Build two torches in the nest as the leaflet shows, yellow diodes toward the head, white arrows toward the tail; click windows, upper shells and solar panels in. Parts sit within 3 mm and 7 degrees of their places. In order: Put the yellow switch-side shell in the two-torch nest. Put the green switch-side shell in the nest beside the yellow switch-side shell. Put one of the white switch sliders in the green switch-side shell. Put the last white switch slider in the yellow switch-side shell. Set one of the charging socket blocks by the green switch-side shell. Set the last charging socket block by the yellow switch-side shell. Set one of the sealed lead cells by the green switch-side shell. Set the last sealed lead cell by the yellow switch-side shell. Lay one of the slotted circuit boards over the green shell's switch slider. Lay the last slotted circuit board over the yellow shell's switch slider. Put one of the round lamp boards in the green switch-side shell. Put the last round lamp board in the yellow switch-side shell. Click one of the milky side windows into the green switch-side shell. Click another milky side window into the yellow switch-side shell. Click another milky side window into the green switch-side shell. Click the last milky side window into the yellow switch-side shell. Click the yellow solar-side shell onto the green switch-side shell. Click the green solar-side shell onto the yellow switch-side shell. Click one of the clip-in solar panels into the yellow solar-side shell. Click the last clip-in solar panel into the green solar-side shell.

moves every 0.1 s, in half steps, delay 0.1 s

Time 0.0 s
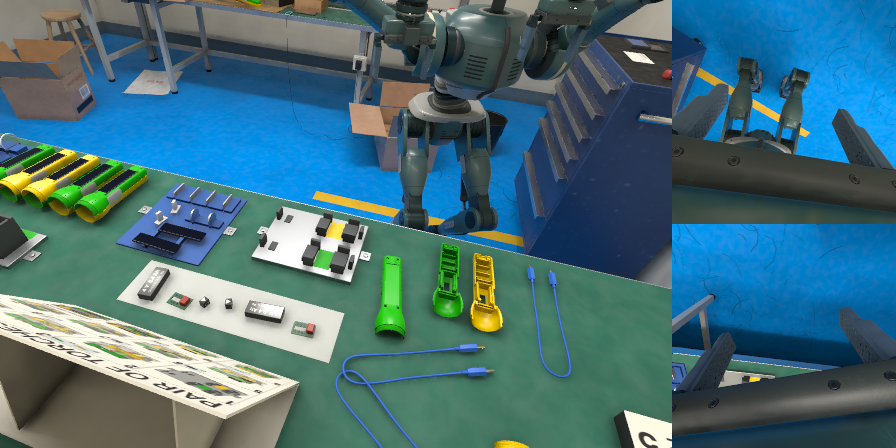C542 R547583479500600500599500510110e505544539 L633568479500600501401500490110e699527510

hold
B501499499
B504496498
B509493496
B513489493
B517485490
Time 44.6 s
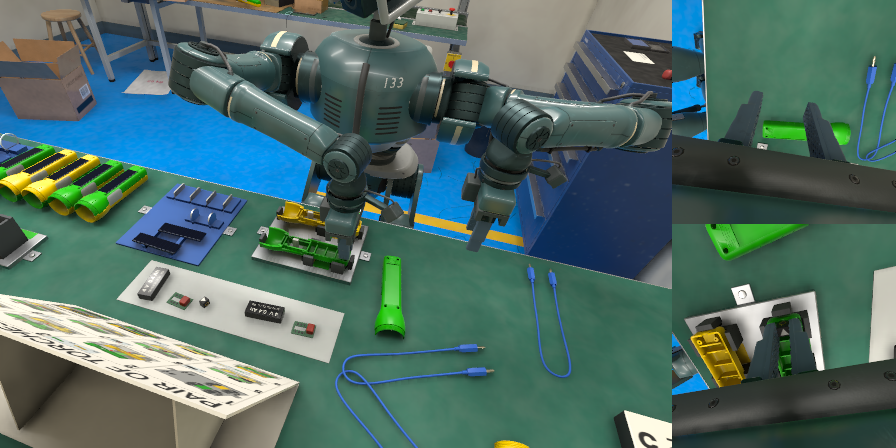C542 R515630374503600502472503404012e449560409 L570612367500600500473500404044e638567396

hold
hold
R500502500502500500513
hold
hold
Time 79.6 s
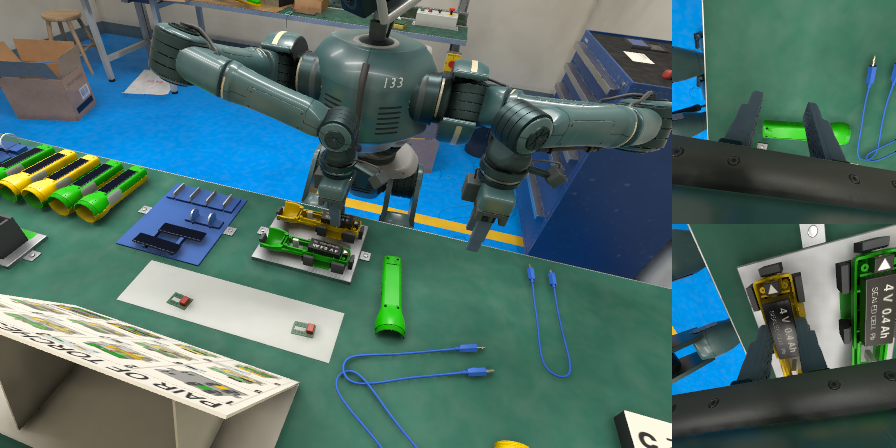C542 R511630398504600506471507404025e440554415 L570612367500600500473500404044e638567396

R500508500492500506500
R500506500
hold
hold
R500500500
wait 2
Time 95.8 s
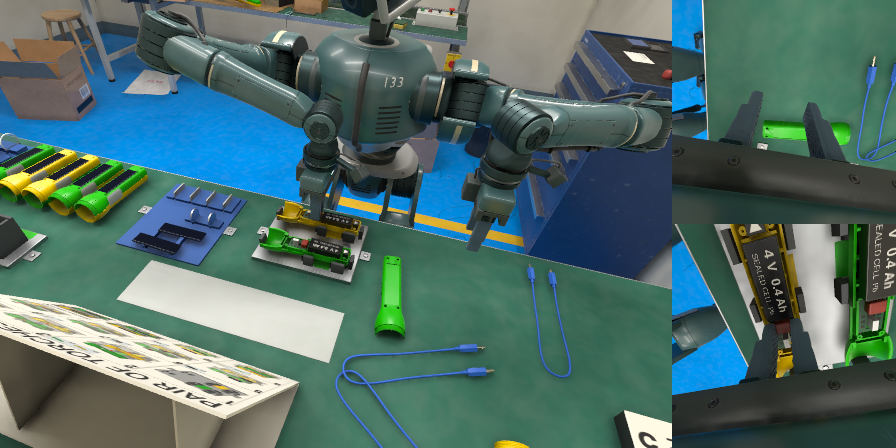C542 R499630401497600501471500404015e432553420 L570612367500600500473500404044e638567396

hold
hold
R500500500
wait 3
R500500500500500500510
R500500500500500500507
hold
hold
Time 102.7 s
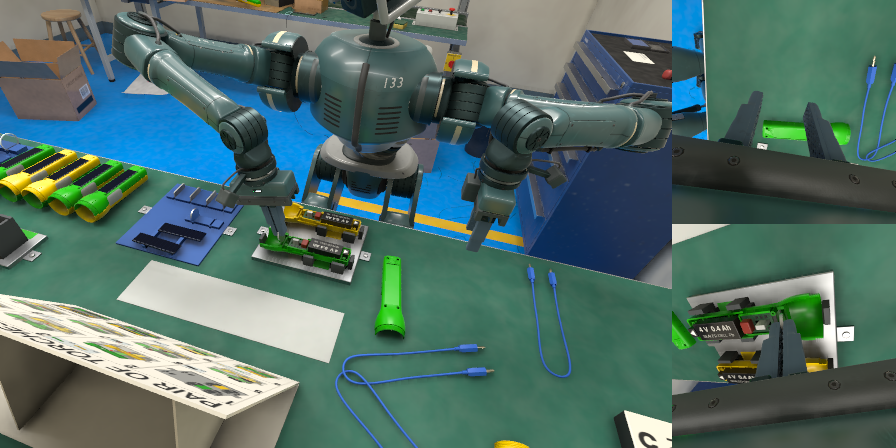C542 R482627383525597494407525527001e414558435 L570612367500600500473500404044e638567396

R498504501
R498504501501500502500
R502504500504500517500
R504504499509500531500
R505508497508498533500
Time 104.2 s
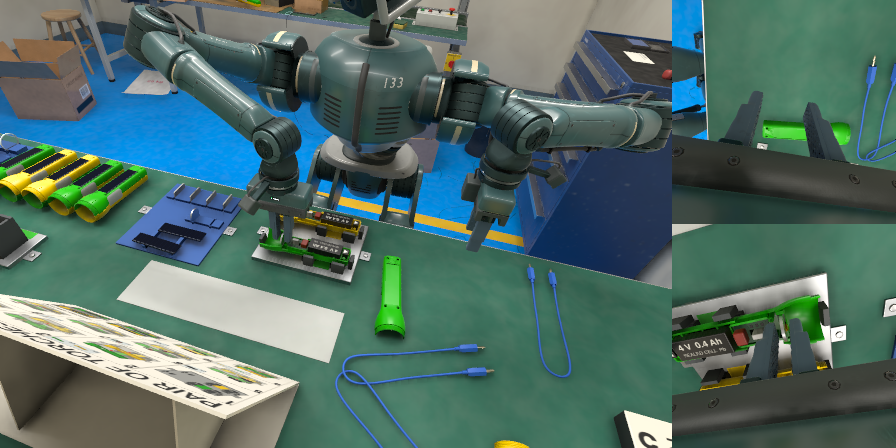C542 R483630383501600500404501527013e425553425 L570612367500600500473500404044e638567396

R498468500
R477456509500500502500e487476526
R445458523e463478551
R419470536
R403486542500502500500
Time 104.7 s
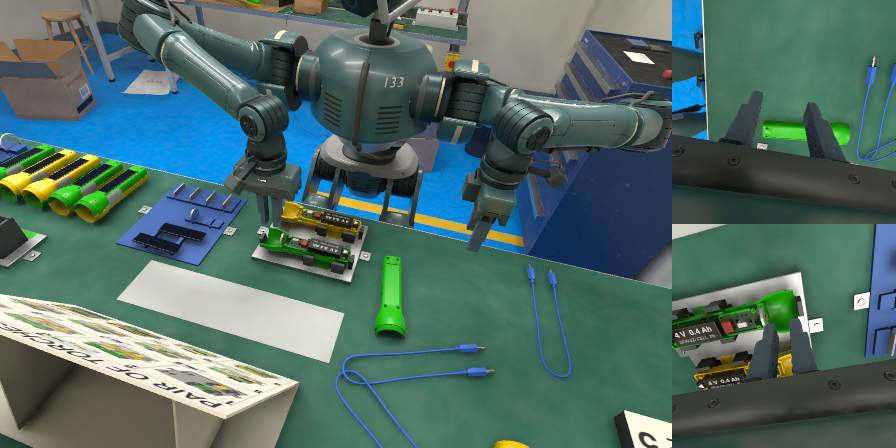C542 R473621387500600500404500527013e418549436 L570612367500600500473500404044e638567396

R399498543
R397500542
R396500544
R396500544501502502500e455534590
R405510540e466534580
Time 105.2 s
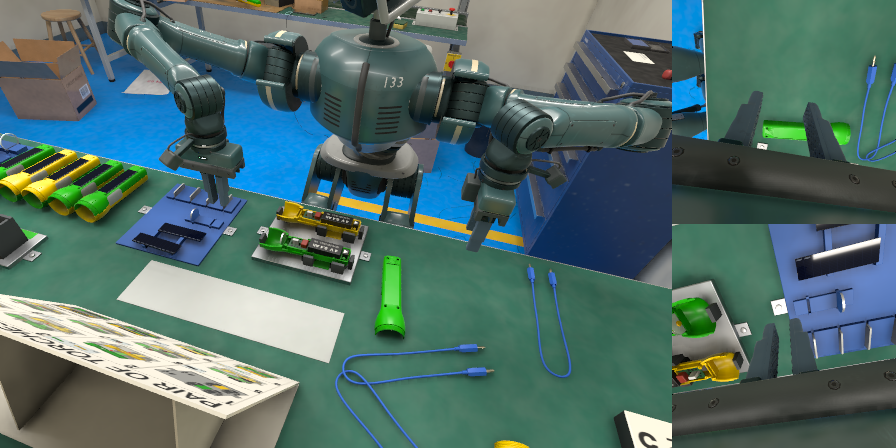C542 R444620399500600499404500528013e401558460 L570612367500600500473500404044e638567396

R421524534502500500500e473540566
R445536521
R473540510
R493530502500500500500e495520503
Re496518499
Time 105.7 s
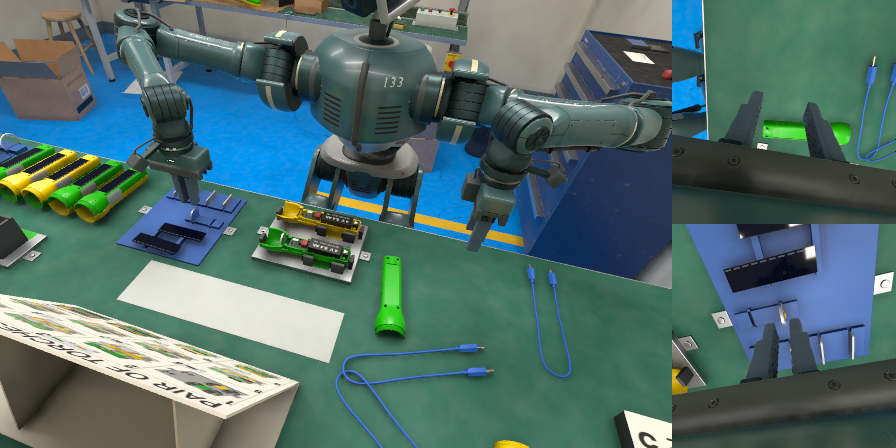C542 R432629404501600500404501528013e397566470 L570612367500600500473500404044e638567396

hold
hold
hold
hold
R502514500500502500503
R502528499
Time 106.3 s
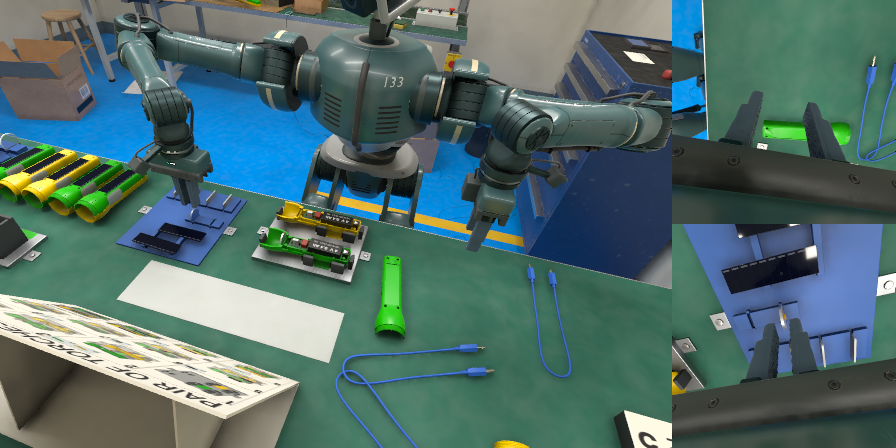C542 R432629404501600500404501529014e397567470 L570612367500600500473500404044e638566396

R502530499
R500522500
R500512500
R500504500
hold
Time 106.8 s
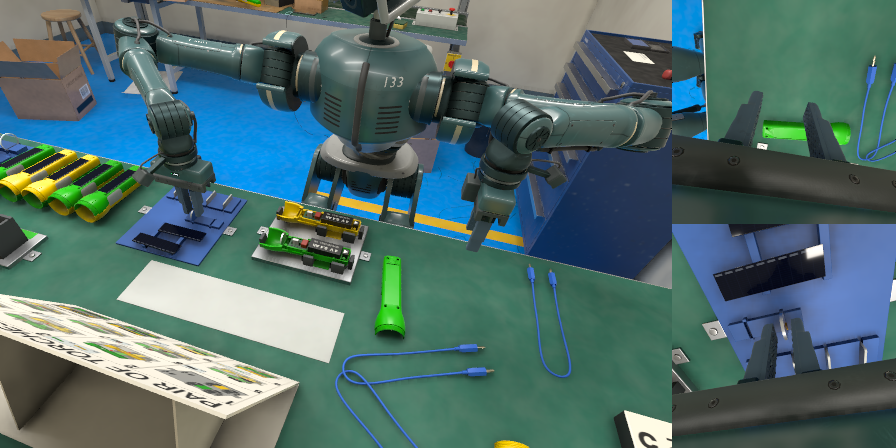C542 R432635404501600500404501529016e396569469 L570612367500600500473500404044e638566396

hold
R500500500500500500483
hold
hold
hold
hold
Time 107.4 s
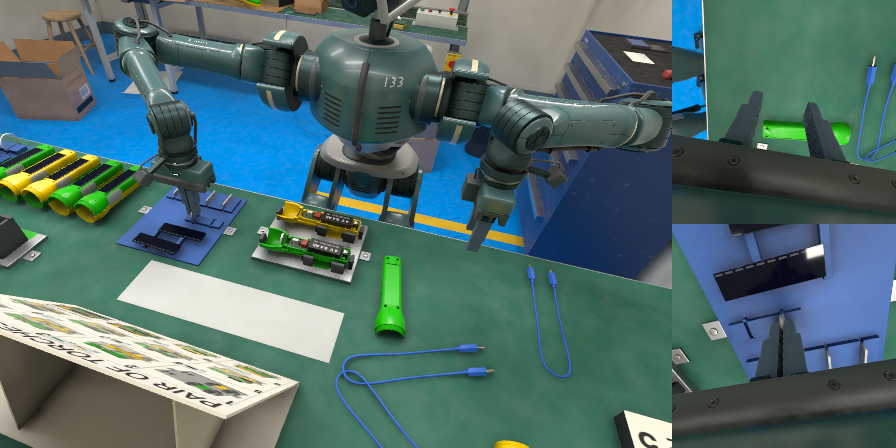C542 R432635404501600500404501529001e396569469 L570612367500600500473500404044e638566396

hold
R500476500
R504450499
R525426500e507470496
R553418501e515454479
R587442499e521450456
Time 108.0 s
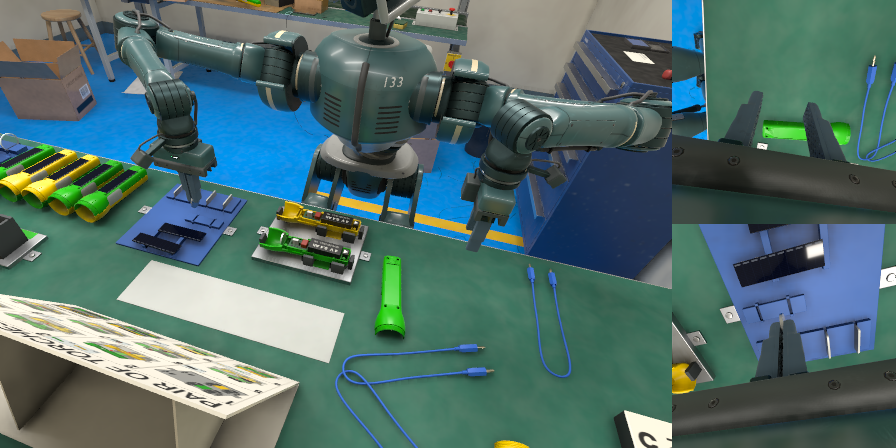C542 R438620404501600500404501529001e398563468 L570612367500600500473500404044e638567396

R609478500e528454437
R619496501500500500500e540454423
R621500501
R623500502
R621504501499498496500
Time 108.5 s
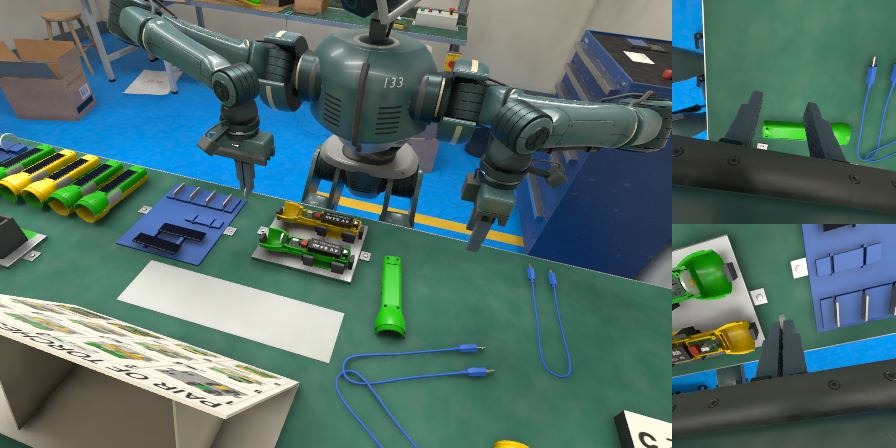C542 R470617404499600500404499529001e410550447 L570612367500600500473500404044e638567396

R607518500496498484500e546486439
R586532501494500474500
R549540500492500467500
R518538500492500467500
R502524500495500478500
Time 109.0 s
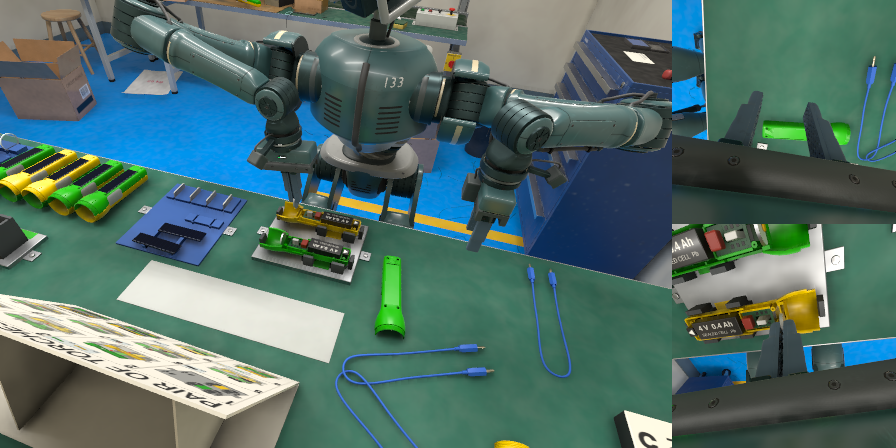C542 R488624405518598495406518528001e414551438 L570612367500600500473500404044e638567396

hold
hold
hold
hold
R500504498
R502508499498500500500
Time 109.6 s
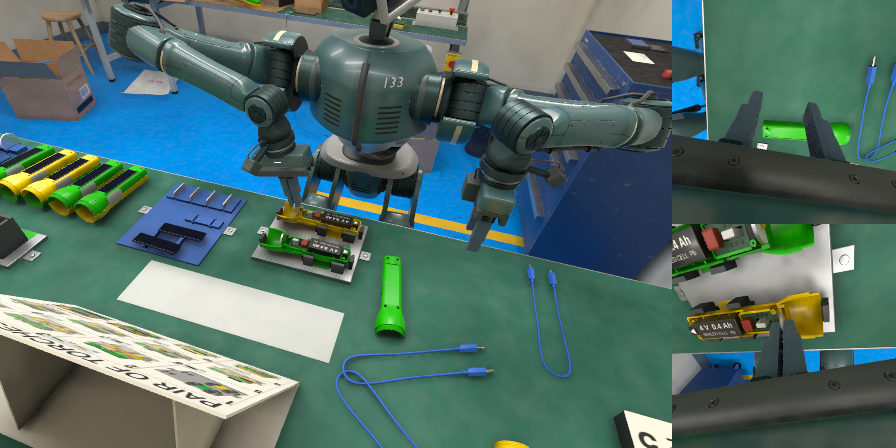C542 R488626405524597494407524528001e410556441 L570612367500600500473500404044e638567396

R500510500
hold
R498504501
R498502501501500504500
R502502500506500518500
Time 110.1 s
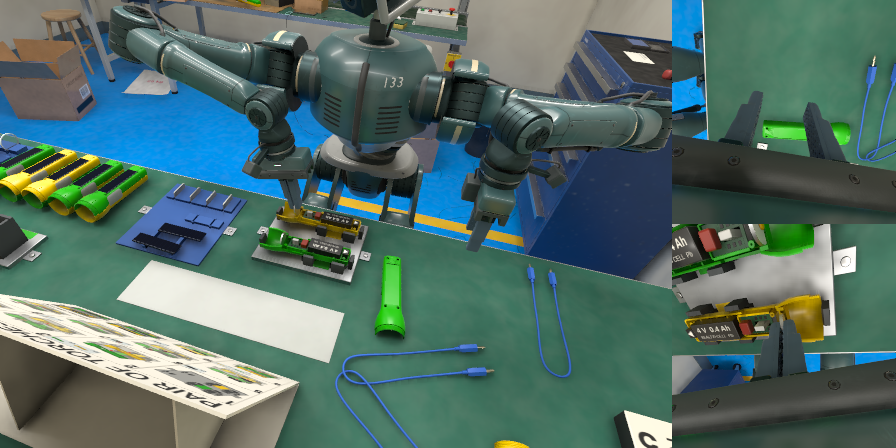C542 R488628405524597493407525528001e410557440 L570612367500600500473500404044e638567396

R504504499509500531500
R505510497509500531500
R502514499506500524500
R502510499503502513500
hold
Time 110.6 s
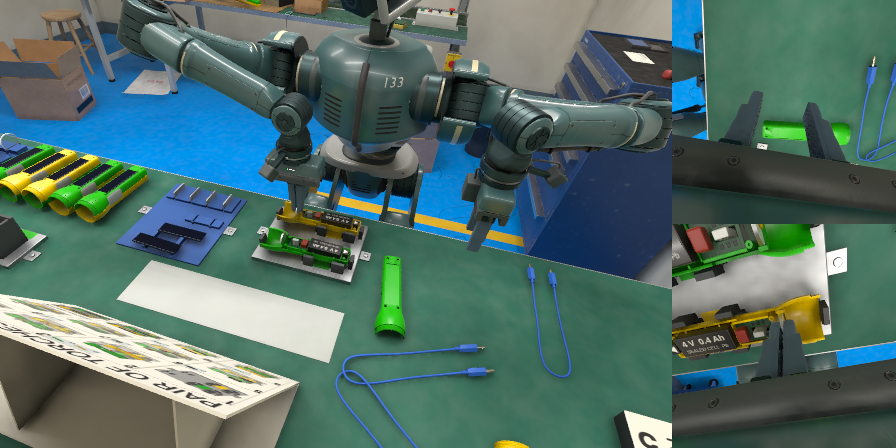C542 R489630404501600500404501528001e423550429 L570612367500600500473500404044e638566396

R500502500500500500500
hold
hold
R500502500500500500512
hold
hold
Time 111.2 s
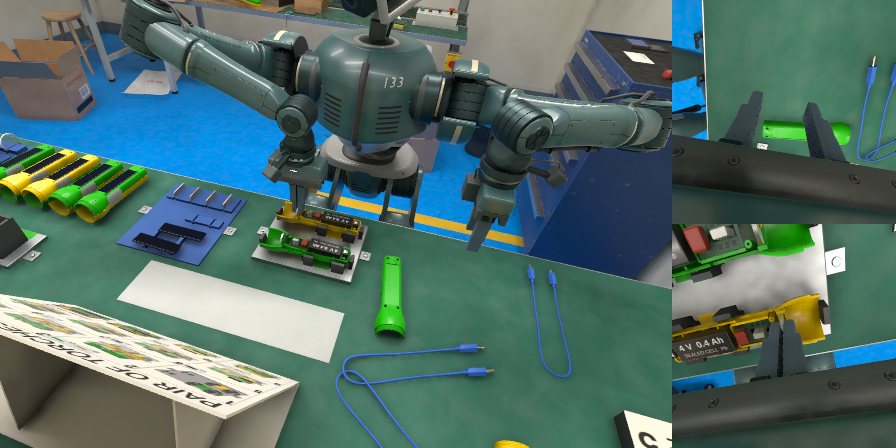C542 R489630404500600500404500529006e423550429 L570612367500600500473500404044e638567396

hold
R498488500
R496466501e498480516
R473456508
R435464521
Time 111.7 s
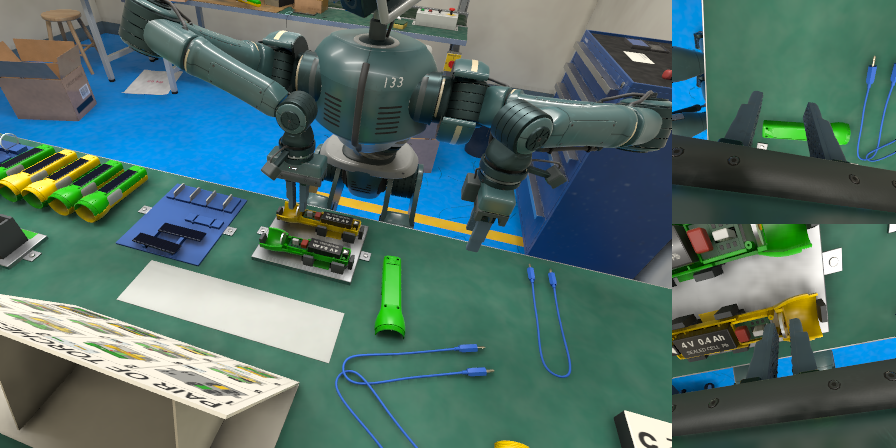C542 R488625405500600500404500529013e421547433 L570612367500600500473500404044e638566396

R406480530
R394492536
R390498535
R388500536
R401514533e456552602
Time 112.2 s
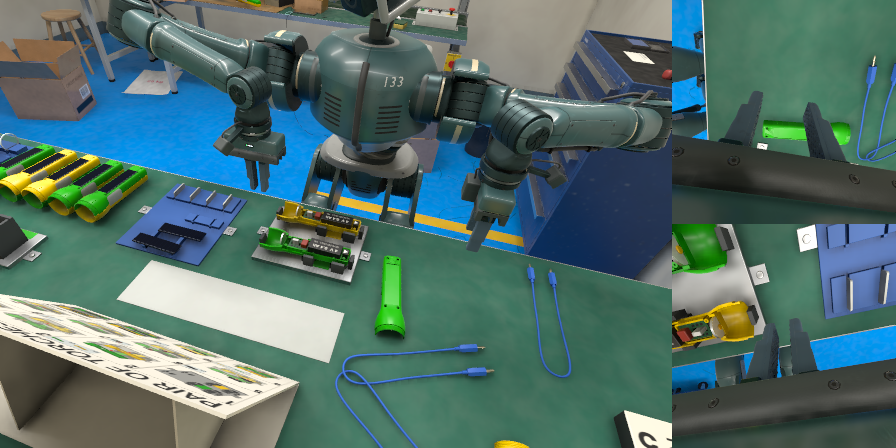C542 R462621413501600499404501529013e401558462 L570612367500600500473500404044e638566396

R421534526
R449546516
R475546508
R493534502
hold
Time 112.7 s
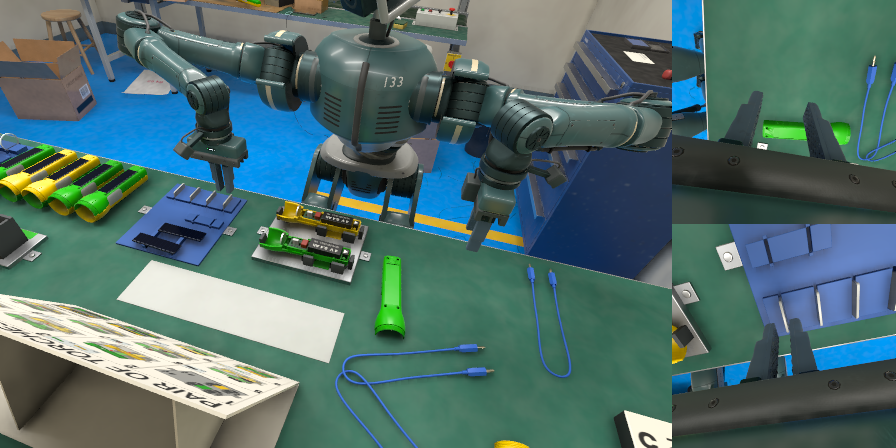C542 R447631418501600500404501529013e396568473 L570612367500600500473500404044e638566396

hold
hold
R500500500
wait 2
R500514500502500500503
R502526499
R502528499
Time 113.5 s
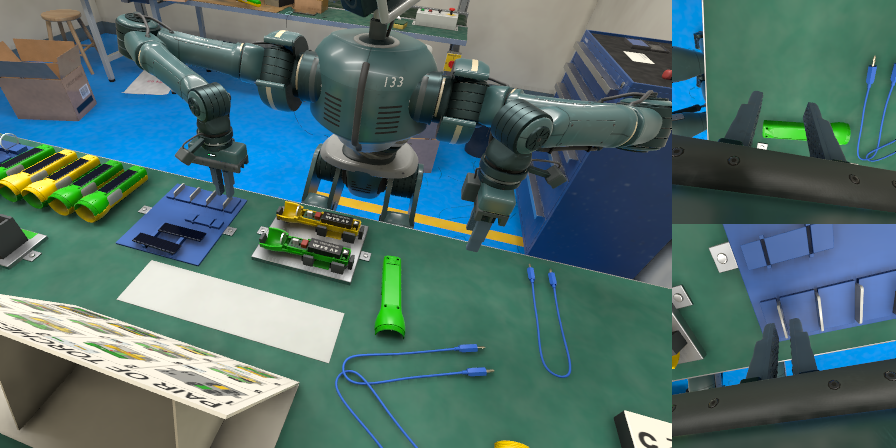C542 R447633418500600500404500529013e396568472 L570612367500600500473500404044e638566396

R500524500500498500500
R500514500
hold
hold
R500500500500500500483
hold
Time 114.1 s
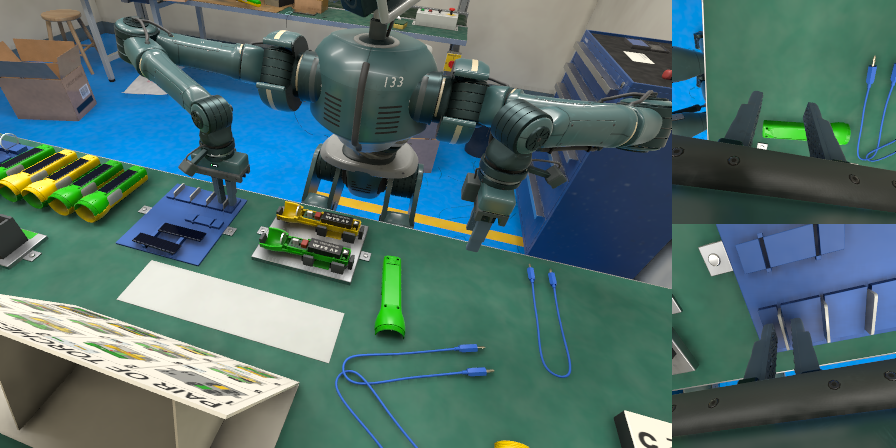C542 R447638418500600501404500528016e396569471 L570612367500600500473500404044e638566396

hold
hold
hold
hold
R500474500
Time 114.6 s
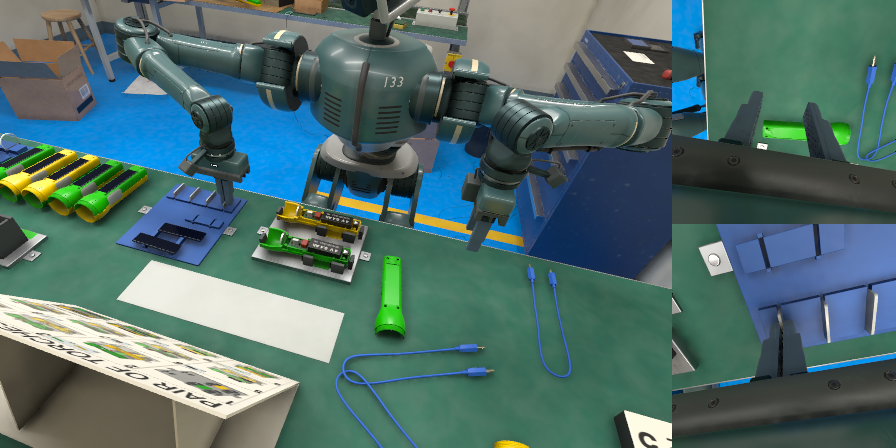C542 R447638418500600501404500528001e396569471 L570612367500600500473500404044e638566396

R502446499500498500500
R514422487500486500500
R526412471500472500500
R542436457500454500500
R554470448500442500500
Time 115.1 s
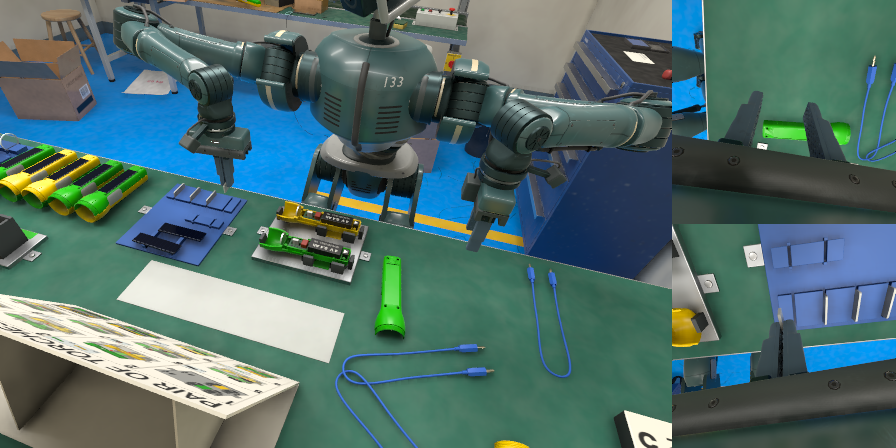C542 R451620414500600500401500513001e398563468 L570612367500600500473500404044e638566396

R560492443500436500500e535466416
R560500441498436500500e539474419
R558502442500436500500e542482422
R558500442500436500500
R558500442500436500500
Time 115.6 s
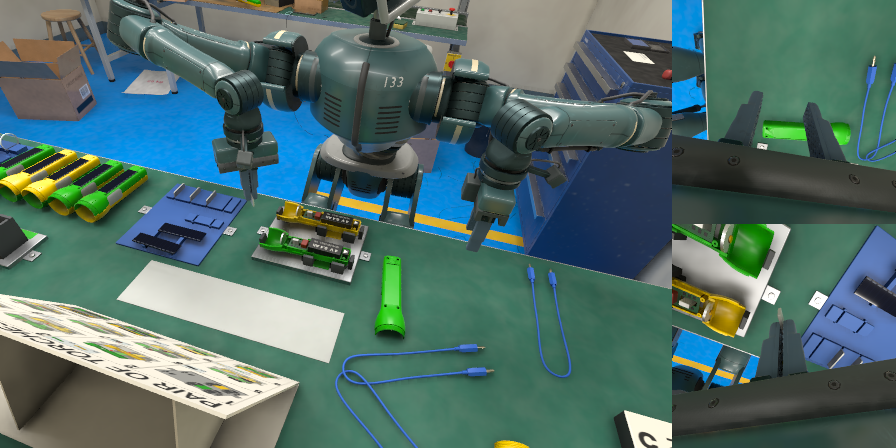C542 R469618397499600501414500449001e410554442 L570612367500600500473500404044e638567396

R558500442499436498500
R558502442499436498500
R555504444500438500500
R555514446500440500500
R549526450500446500500
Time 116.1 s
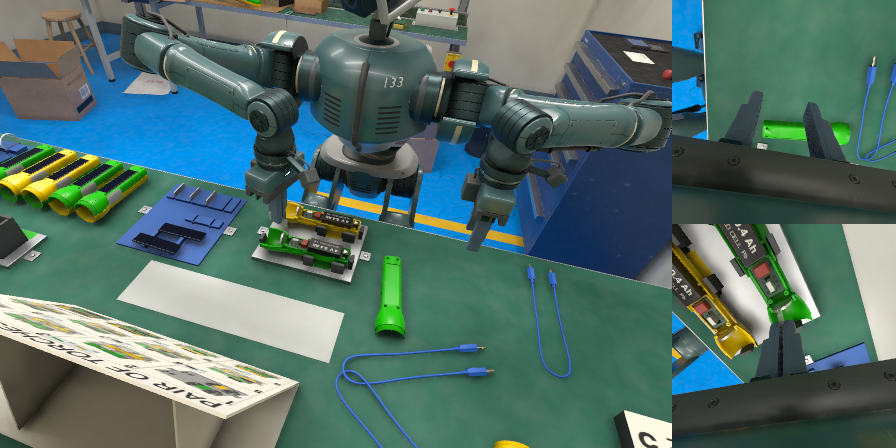C542 R483619382500600501452501412001e421556427 L570612367500600500473500404044e638567396

R530538470500466498500e529520468
R511540488500486498500e510516486
R502526499
hold
R500500500500500500500
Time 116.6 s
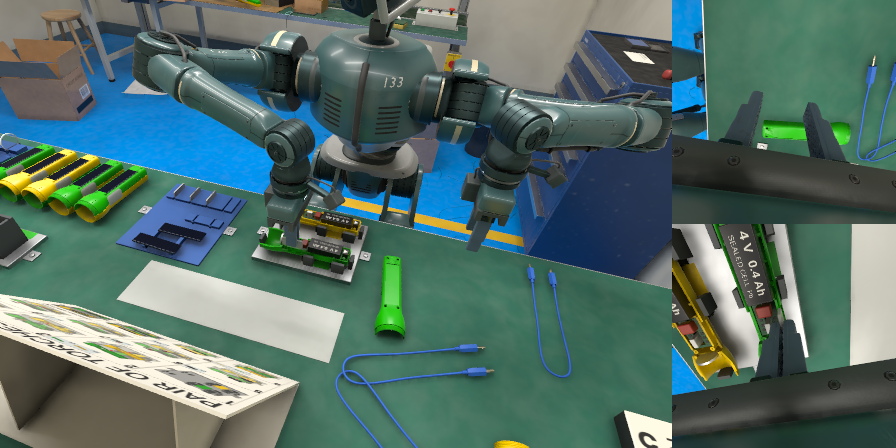C542 R489627377501600501472501404001e428561419 L570612367500600500473500404044e638567396

hold
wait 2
R498510501
R498518501498502501500
R498520500
R500518500
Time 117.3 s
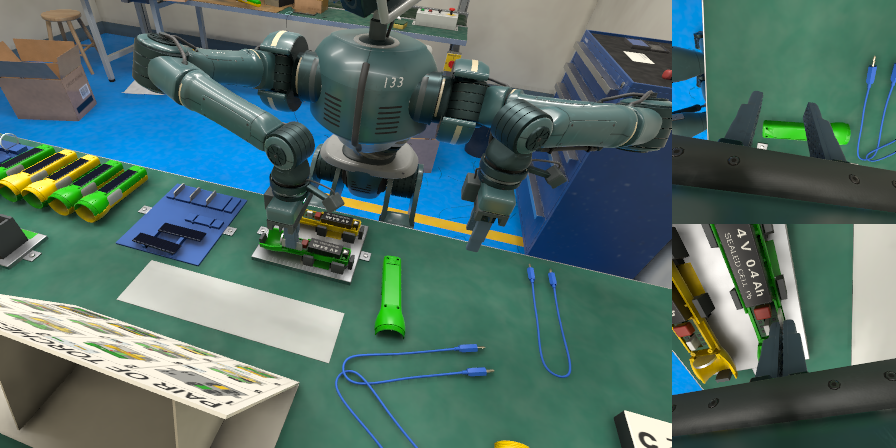C542 R488629377500600501472501404001e428562419 L570612367500600500473500404044e638567396

R500516500
R500518500
hold
hold
R500508502
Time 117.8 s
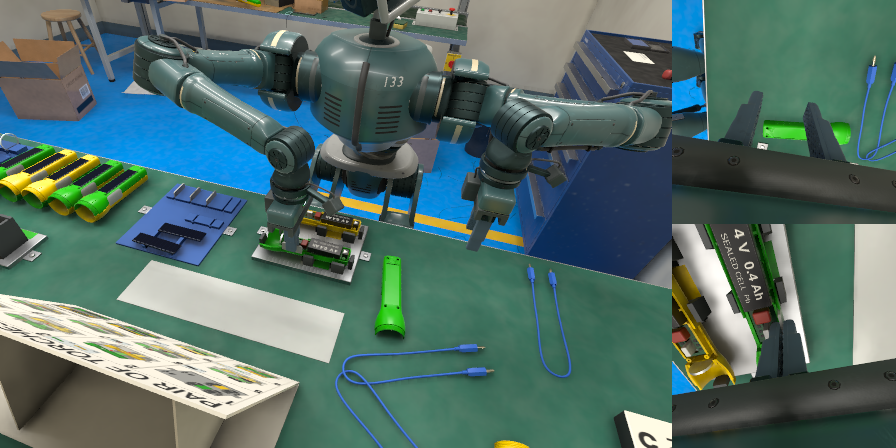C542 R488631377500600500472500404001e428563419 L570612367500600500473500404044e638566396

R500500502
hold
hold
hold
R498500500
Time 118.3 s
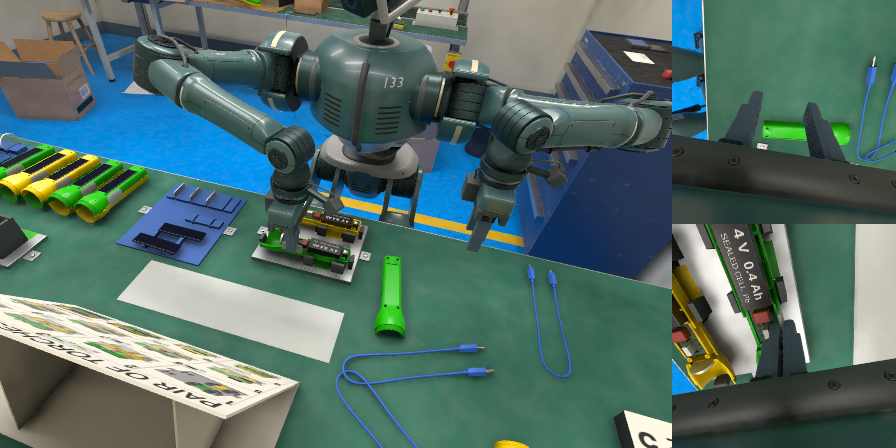C542 R488630377500600500472500404001e428562419 L570612367500600500473500404044e638567396

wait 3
R500500500500500500510
R500500500500500500507
hold
hold
R500488502
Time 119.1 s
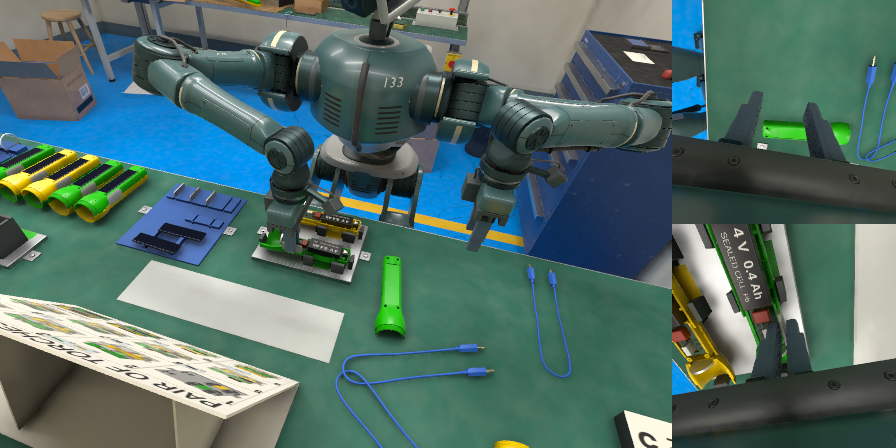C542 R488630377500600500471500404007e427563419 L570612367500600500473500404044e638567396

R497466503500502500500
R480456514500516500500
R455464532500538500500
R437480548500554500500
R431492555500560500500e444484567
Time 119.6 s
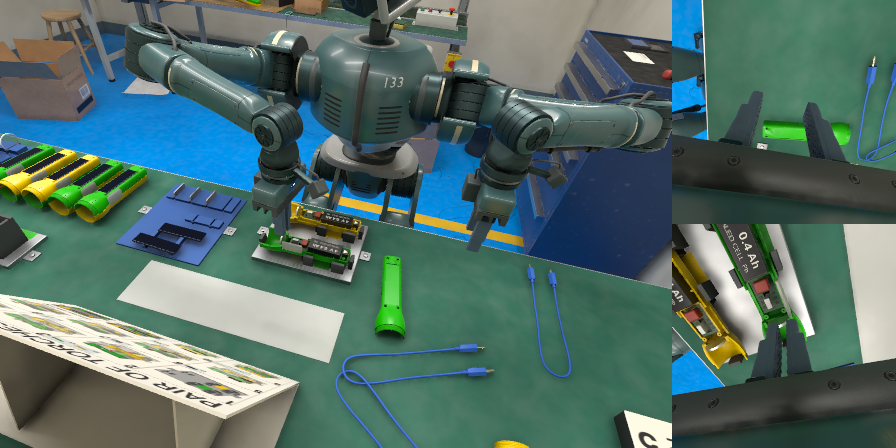C542 R482622382500600500454500411007e423559424 L570612367500600500473500404044e638567396

R431498555500560500500
R431500555500560500500
R428500556502562500500
R428500556502562500500
R431500555500560500500
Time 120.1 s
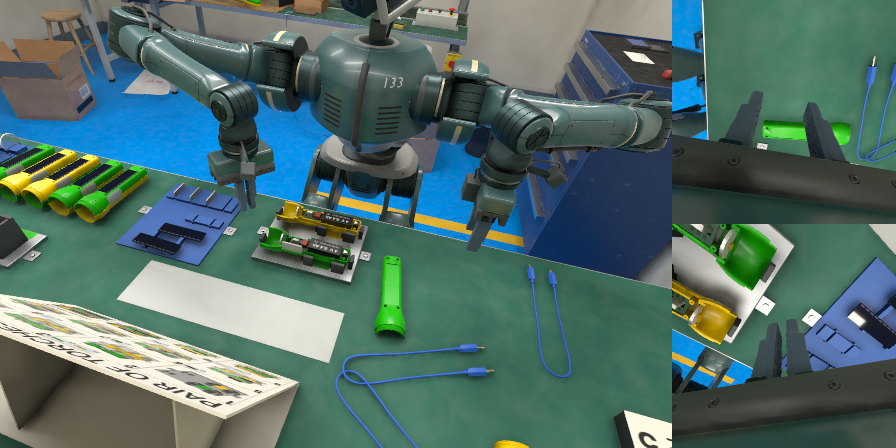C542 R462622397500600500412500452007e408558444 L570612367500600500473500404044e638567396

R431500555500560502500
R429500554501562502500e468522589
R429500554502560500500e473528590
R434510550500556500500
R443530546500550500500
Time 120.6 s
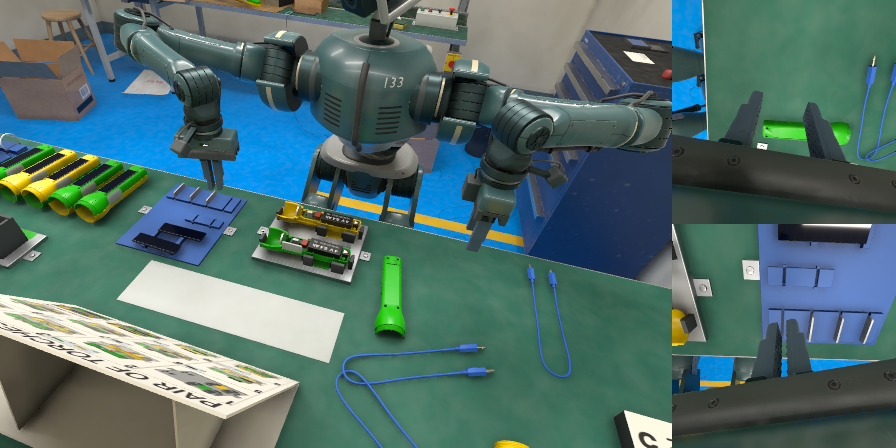C542 R441623413500600499401500512007e396567474 L570612367500600500473500404044e638566396

R459542533502534500500
R480544516502516500500
R495532503
R500516500
hold
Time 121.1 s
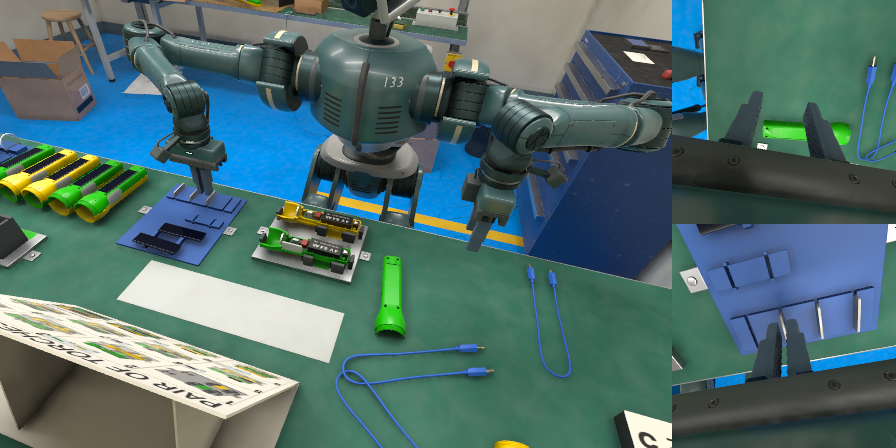C542 R436632418500600500404500529007e395574481 L570612367500600500473500404044e638566396

hold
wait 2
R505512512500502500509
R509524521
R506528516
R502524507
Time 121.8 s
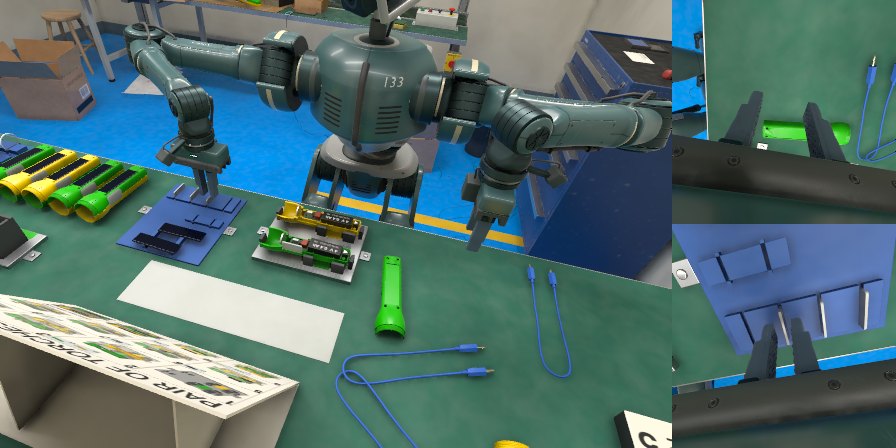C542 R437636421500600500404500529016e395576482 L570612367500600500473500404044e638566396

R501516502
hold
hold
hold
R498498500500500500484
hold
